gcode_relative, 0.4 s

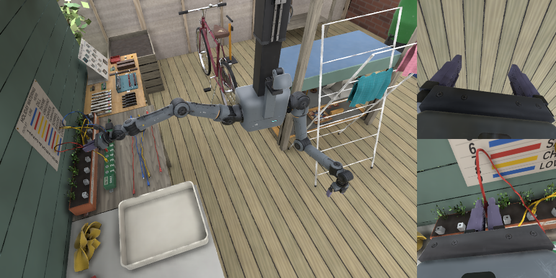R 168 -1090 1037, 6 -96 -26, -100 -6 0, 12. L 494 392 442, 0 0 -100, 0 100 0, 94. Base. Camera 1153 -515 1976, -67 8 -74, 20 98 -9

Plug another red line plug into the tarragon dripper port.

T1 G91 G1 X0.0 Y0.0 Z0.0 A0.0 B0.0 C0.0 S0.1
M100 (base) -44.7 -4.1 0.0
